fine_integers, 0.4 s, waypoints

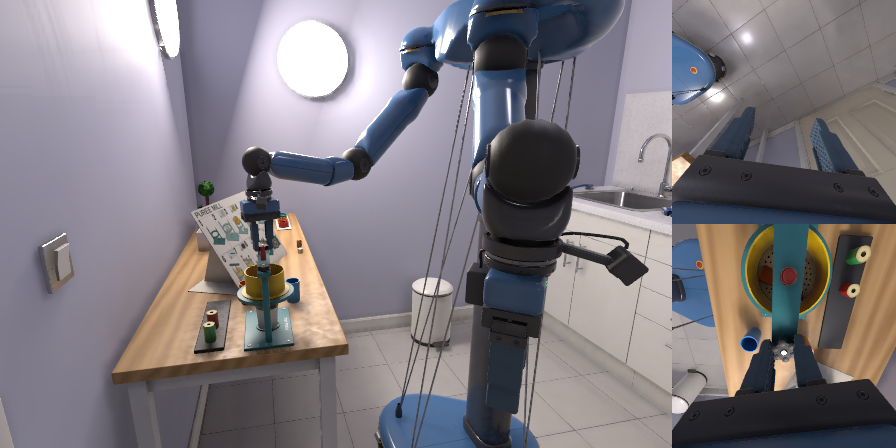R 619 22 206, 0 0 -100, 97 22 0, 26. L 377 736 263, 0 0 -100, 65 76 0, 71. Base. Camera 622 1057 526, -19 -95 -25, -98 20 -2
61901,2211,20640,-19554,-24583,-33,2645,37727,73616,26306,10886,29452,45,7051,0,0,0

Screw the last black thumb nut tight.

61896,2335,20709,-24333,-19964,71,1739,37713,73670,26270,10885,29449,38,7051,2,-16,0
